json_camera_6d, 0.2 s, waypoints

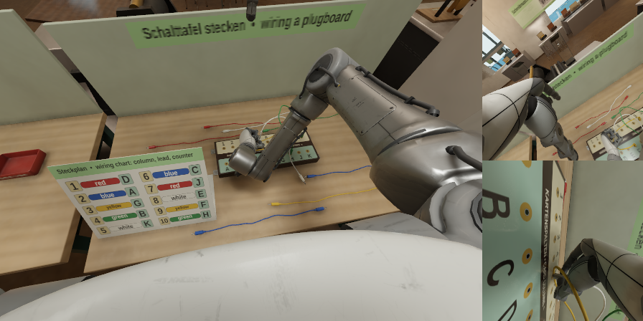R 82 -90 799, 70 -9 71, -51 -76 41, 0, tips 18 39 122, 19 60 123, 7 48 68, -11 47 60. L 13 -308 342, 0 51 86, 18 84 -50, 73, tips 9 10 133, 16 -112 134, 6 -47 80, -11 -44 71. Base. Head -10 59. Camera 1497, 0 -51 -86
{"right": {"position": [0.082, -0.090, 0.799], "rotation": [-0.496, 0.648, 0.578, -0.512, -0.756, 0.409], "gripper": 0.000, "thumb": [0.018, 0.039, 0.122], "index": [0.019, 0.060, 0.123], "middle": [0.007, 0.048, 0.068], "ring": [-0.011, 0.047, 0.060]}, "left": {"position": [0.013, -0.308, 0.342], "rotation": [0.984, -0.154, 0.094, 0.180, 0.844, -0.504], "gripper": 0.073, "thumb": [0.009, 0.010, 0.133], "index": [0.016, -0.112, 0.134], "middle": [0.006, -0.047, 0.080], "ring": [-0.011, -0.044, 0.071]}, "base": [0.000, 0.000, 0.000], "head": [-0.181, 1.030]}

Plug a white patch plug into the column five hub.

{"right": {"position": [0.082, -0.090, 0.799], "rotation": [-0.495, 0.648, 0.579, -0.511, -0.756, 0.409], "gripper": 0.000, "thumb": [0.020, 0.062, 0.112], "index": [0.023, 0.040, 0.110], "middle": [0.007, 0.048, 0.068], "ring": [-0.011, 0.047, 0.060]}, "left": {"position": [0.013, -0.308, 0.342], "rotation": [0.984, -0.154, 0.094, 0.180, 0.844, -0.504], "gripper": 0.074, "thumb": [0.009, 0.010, 0.133], "index": [0.016, -0.113, 0.135], "middle": [0.007, -0.047, 0.081], "ring": [-0.010, -0.043, 0.072]}, "base": [0.000, 0.000, 0.000], "head": [-0.181, 1.030]}
